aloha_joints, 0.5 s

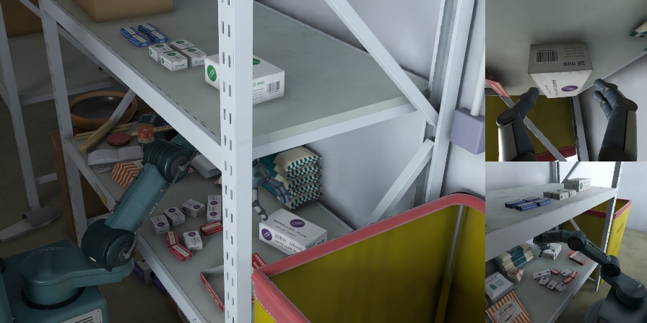R joints 19 -38 47 57 -40 75 10, 656 -29 84, 28 -56 -78, 93 36 7, 77, tips 0 -46 123, 10 45 123, -10 45 123. Torso joints 242. Camera -140 -1221 1050, 44 75 -50, 86 -51 0
[0.324, -0.667, 0.822, 0.987, -0.701, 1.313, 0.181, 0.73, 0.000, -0.046, 0.123, 0.010, 0.045, 0.123, -0.010, 0.045, 0.123, 0.242]

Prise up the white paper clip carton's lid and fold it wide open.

[0.328, -0.665, 0.853, 0.997, -0.708, 1.289, 0.213, 0.73, 0.000, -0.046, 0.123, 0.010, 0.045, 0.123, -0.010, 0.045, 0.123, 0.242]
